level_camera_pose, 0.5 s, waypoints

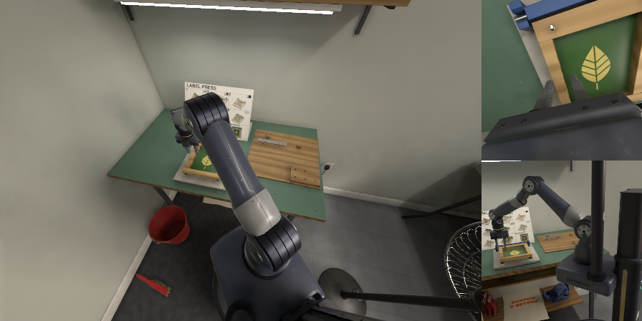R -256 646 572, 0 100 -1, 98 0 -19, 36. Base. Camera 729, 0 79 62, 100 0 0
R436662393500600499598500481036 B500500500

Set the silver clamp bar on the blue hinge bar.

R473659404500600499592500539036
